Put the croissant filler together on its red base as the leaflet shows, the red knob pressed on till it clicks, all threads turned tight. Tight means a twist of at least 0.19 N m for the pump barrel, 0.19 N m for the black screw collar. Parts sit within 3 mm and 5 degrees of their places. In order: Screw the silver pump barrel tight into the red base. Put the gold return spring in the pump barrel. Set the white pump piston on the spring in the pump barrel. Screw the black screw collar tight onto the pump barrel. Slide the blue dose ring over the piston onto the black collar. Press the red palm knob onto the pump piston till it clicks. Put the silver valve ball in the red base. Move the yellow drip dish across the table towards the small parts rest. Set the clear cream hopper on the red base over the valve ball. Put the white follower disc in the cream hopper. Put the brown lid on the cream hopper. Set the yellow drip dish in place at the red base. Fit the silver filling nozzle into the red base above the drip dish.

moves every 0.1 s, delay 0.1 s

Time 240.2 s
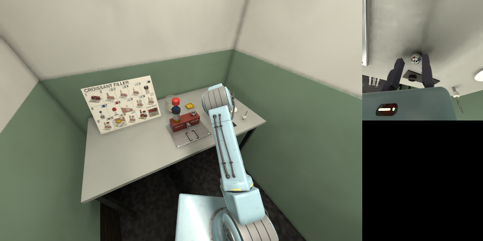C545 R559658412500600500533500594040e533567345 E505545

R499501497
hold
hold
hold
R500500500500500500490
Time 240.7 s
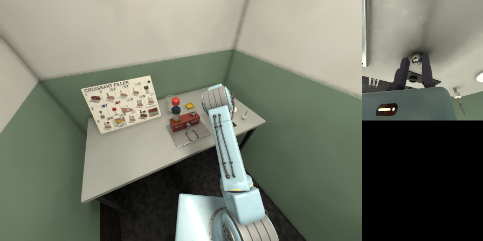C545 R559658412500600501533499594028e532567345 E505545

hold
hold
hold
hold
R500500500500500500496
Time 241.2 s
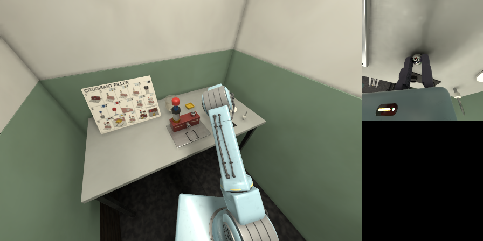C545 R559658412500600501533499594021e532567345 E505545

hold
hold
R500498500
R500496500
R500491500
R500486500
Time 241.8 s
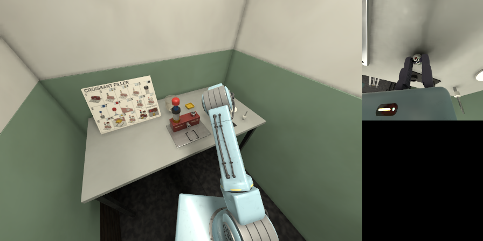C545 R559657411500600500533499594020e532566345 E505545

R498478500
R494473500500501500500
R487471499500503500500
R479472498499504500500
R469472498500506500500
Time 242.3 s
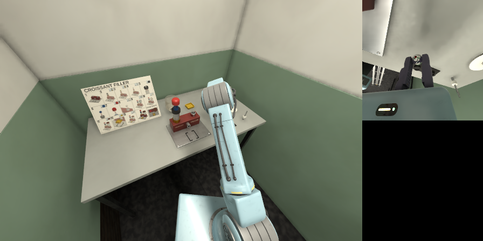C545 R555644411500600501536499593020e531561341 E505545

R461474497500508500500
R456476496500508500500
R456479497500508500500
R457483497500508500500
R461489497500507500500
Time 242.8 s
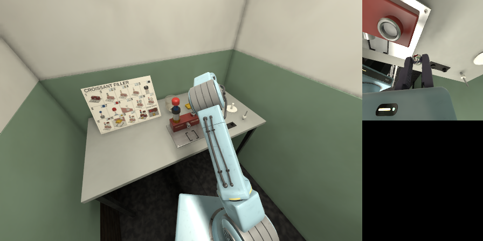C545 R533631410500600501548499587020e519555333 E505545

R468496498500506500500
R476501499500504500500
R486503499
R494502500500501501500
hold
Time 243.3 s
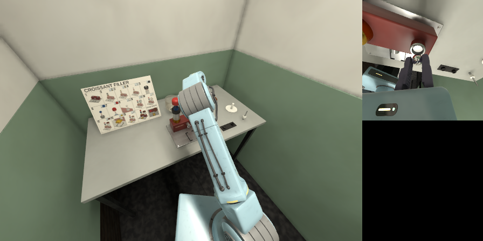C545 R520630408501600500555499583020e511556330 E505545

R499500500
hold
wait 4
R500503500500500499500
R500506500
R500509501
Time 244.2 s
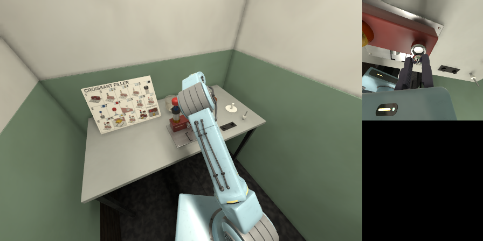C545 R519630409500600500556500583020e510556330 E505545

R501509501499500500500
R500508500
R500504500
hold
R500500500
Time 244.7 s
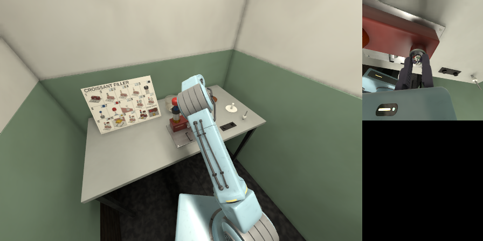C545 R520634409501600499556500583020e510558332 E505545

hold
hold
R500500500500500500511
hold
R501500501
R502500502
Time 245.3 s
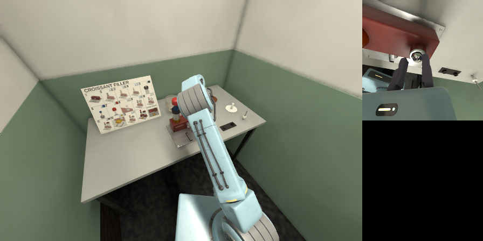C545 R520634409501600499556500583031e510558332 E505545

R502500502
hold
hold
R500499500
R500496501
R500492502
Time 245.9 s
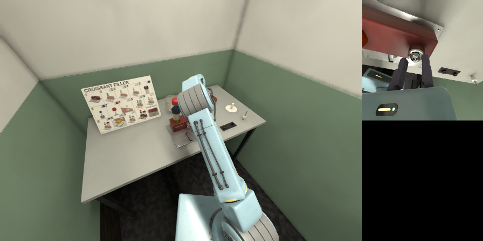C545 R520634409501600499556500583031e510558332 E505545

R500489506501502501540
R501491515503504504500
R502497525506507506500
R502507537508510509500
R502515546511512511500
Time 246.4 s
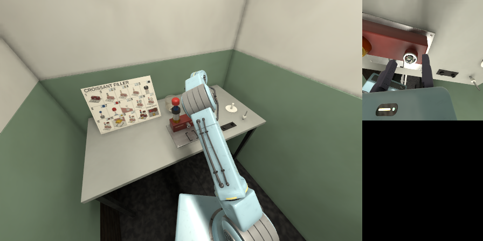C545 R520630418494600506562499578064e513560335 E505545

R504520553513513513500
R503521554514513513500
R503522554514514512500
R503521552514513510500
R503516543512511508500
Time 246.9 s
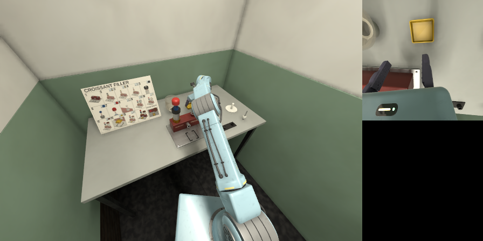C545 R522641446477592532580499560071e524577348 E505545

R503513533510508507500
R502509521507505505500
R500504511504503502500
hold
R500500501
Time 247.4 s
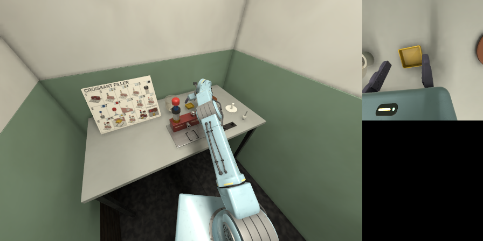C545 R523646458474585545586499550071e530590354 E505545

hold
hold
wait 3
R499503500
R499507499500500501500
R498515498
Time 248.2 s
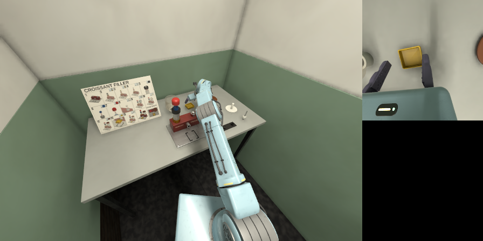C545 R523647458474585546586499551071e530590354 E505545

R498520498
R498521499500499501500
R499518499
R501512499500500500500
R499506500500500500496
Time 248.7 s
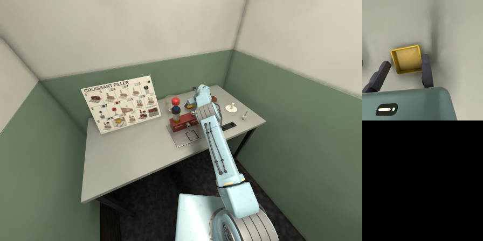C545 R522656457472585546586501551071e529593355 E505545

R499501500
R498501499
hold
hold
hold
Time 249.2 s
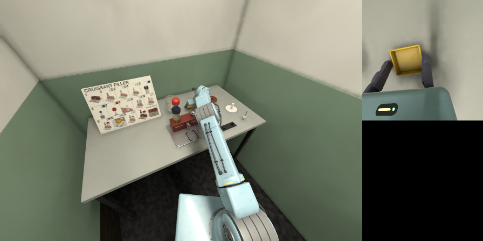C545 R521657457472585546586501551067e529593355 E505545

R500499500500500500460
R500500500500500500460
R500500500500500500460
R500500500500500500490
R500500500500500500490
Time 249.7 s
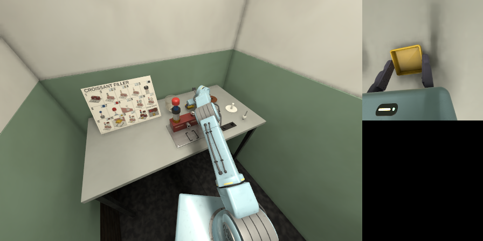C545 R521657457472585546586501551061e529593355 E505545

R500500500500500500490
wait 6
R500499500
R501496500
R502491499
R504487497500501500500
R510485492500502500500
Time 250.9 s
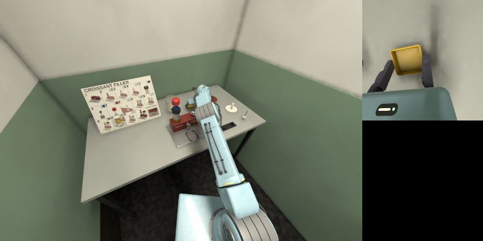C545 R522655457472585546586501551060e529592355 E505545

R518485486500503500500
R528490479500504500500e501468489
R536497473500505500500
R541501469500506500500
R543503467499506500500
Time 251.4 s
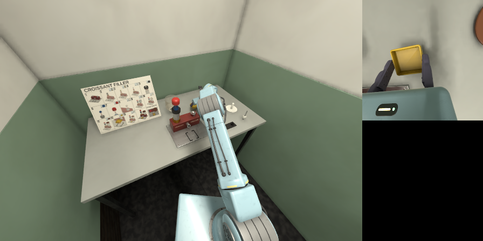C545 R534649448475584548589500546060e530577349 E505545

R542505467499506500500
R540506470500506500500
R533507475500505500500
R524509482499503500500
R514510489499502500500
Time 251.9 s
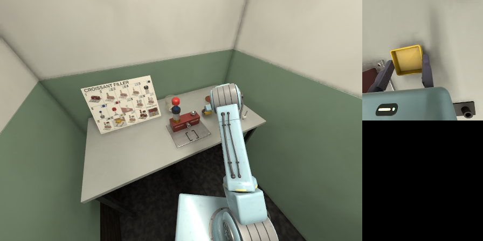C545 R555652432481584550593500536060e539563344 E505545

R507508495
R503505498
R501503499
hold
hold
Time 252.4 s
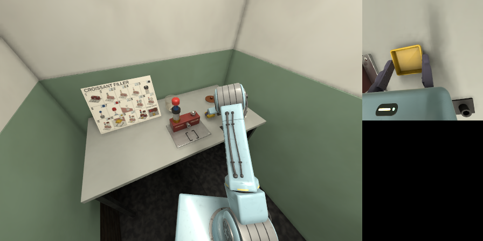C545 R560656429482585550594500534060e542563344 E505545

hold
R499501501
R499502501
R500503500
R500504500
R500504500
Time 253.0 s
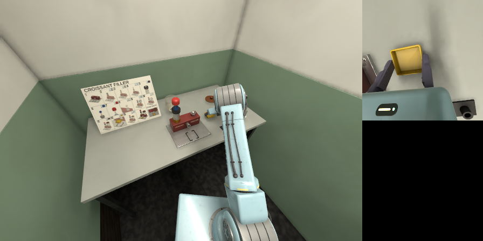C545 R560657429482585550594500534060e542563344 E505545

R500500500
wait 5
R500500500500500500511
hold
hold
hold
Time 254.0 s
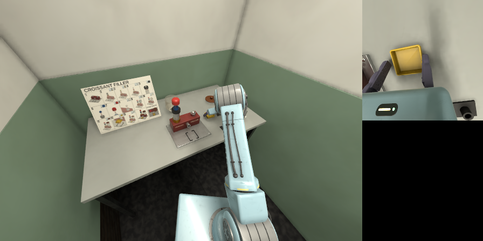C545 R559657429482585550594500534071e542564344 E505545

hold
R501500500
R502500501
R503500501
hold
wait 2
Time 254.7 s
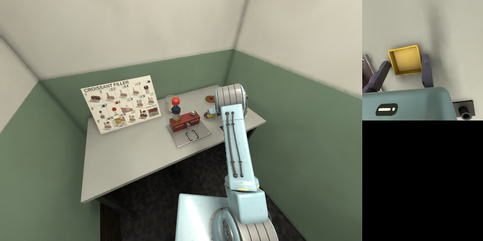C545 R560657429482585550594500534072e543564344 E505545

R500498500
R500495500
R500489500
R499483500
R497475500
R493470502500500500460
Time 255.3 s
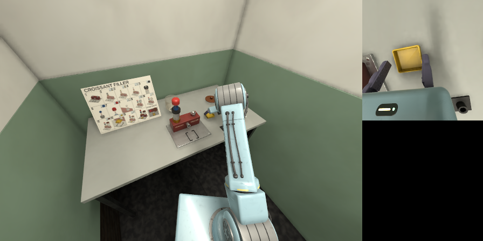C545 R560654429482585550594500534072e542562343 E505545

R484468504500498500460
R474471506500497500460
R464475509500496500462
R455476511500495500500
R450478512500495500500
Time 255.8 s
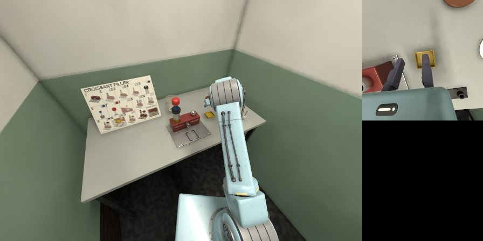C545 R549637432479585549592501538032e535556338 E505545

R449480513500495500500
R448483514500494500500
R448484514500494500500
R448486515501494499500
R448488515501494500500
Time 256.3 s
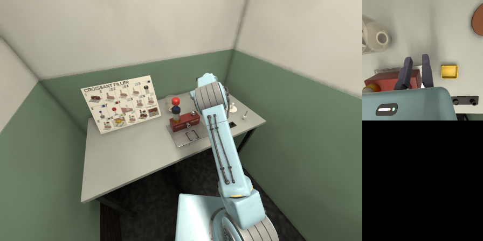C545 R522626439474585547588501547021e522559337 E505545

R449491515500494500500
R454493514500495500500
R461495511500496500500
R472497508500497500500
R483498505501498500500
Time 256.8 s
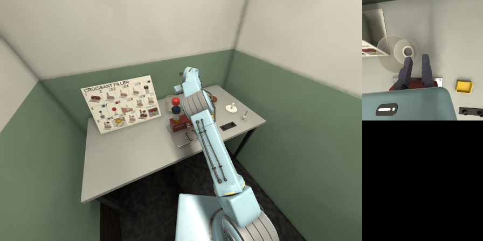C545 R497622445471585544583500555021e514571342 E505545

R491500503
R497500501500499500500
hold
hold
hold
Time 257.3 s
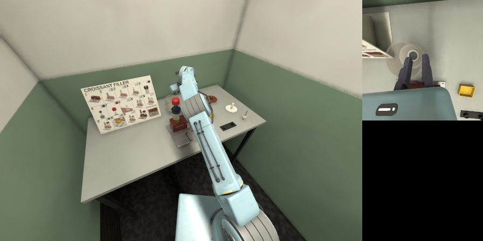C545 R491621447469585543582500558021e513574344 E505545

hold
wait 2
R499503500
R499507499
R498515498500500501500
R498520498
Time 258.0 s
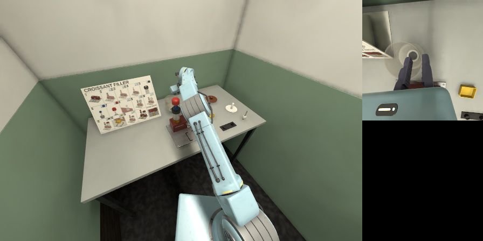C545 R490623447469585543582500558021e513575344 E505545

R499521498
R499518499
R500511500
R500506500500500500488
R499502499
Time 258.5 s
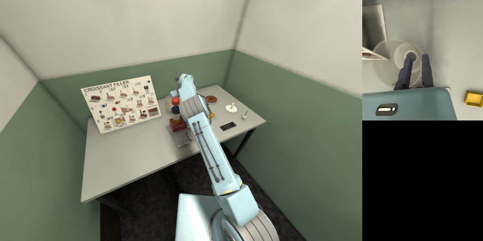C545 R490632446469584543582500558021e512576344 E505545

R497500499
hold
hold
R500500499500500500491
hold
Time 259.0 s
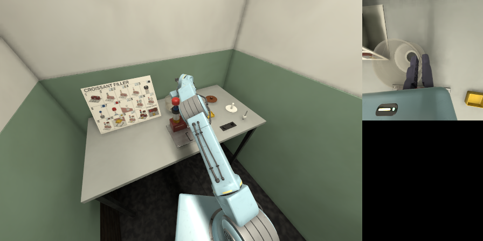C545 R489632446469584544582500558007e511576343 E505545

R500500500
hold
hold
hold
R500498500
R501496500
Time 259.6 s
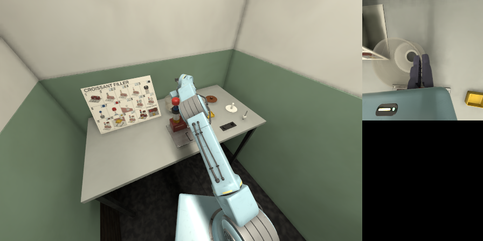C545 R489632446469584544582500558003e511576343 E505545

R501489499
R503482498
R508474494
R515469491500499500500
R521466485500498501500
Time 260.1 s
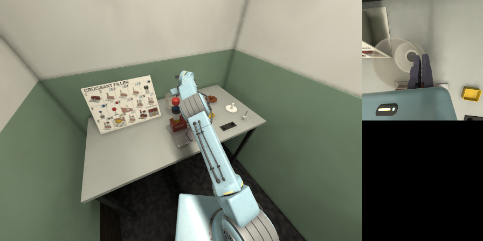C545 R491625445469584544582500558003e512572341 E505545

R526466481499498501500
R530466476499498500500
R533469473500497500500
R535474470500497500500
R535480469499497500500
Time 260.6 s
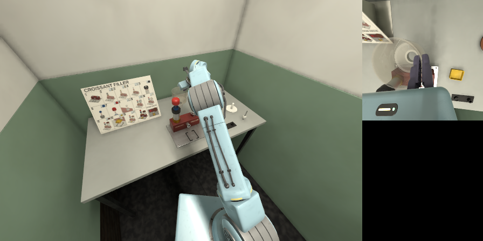C545 R506607434467584542579500561003e519553331 E505545

R534488469499497500500e514473477
R532495472
R526502477500498500500
R520505483
R513505490
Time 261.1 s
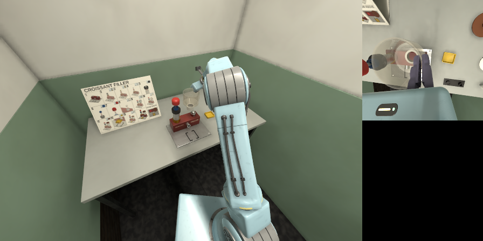C545 R522602420465585541576500565003e527539320 E505545

R506503495
R502501498
hold
hold
hold
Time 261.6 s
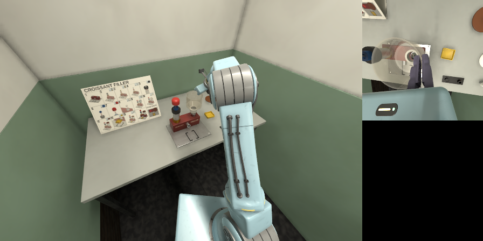C545 R526604416465585540576500566003e529538318 E505545

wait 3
R500501500
R500503499
R501505499499499501500
R501505499
R500505499
R499505499
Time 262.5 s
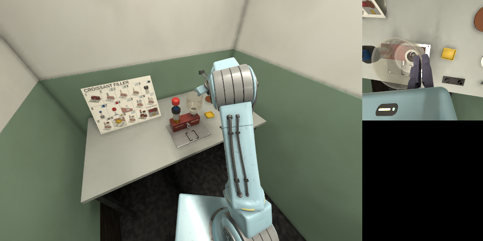C545 R527606416464585540575501566003e529538319 E505545

R500505499
R501506500
R500505500
R499505500
R500505499
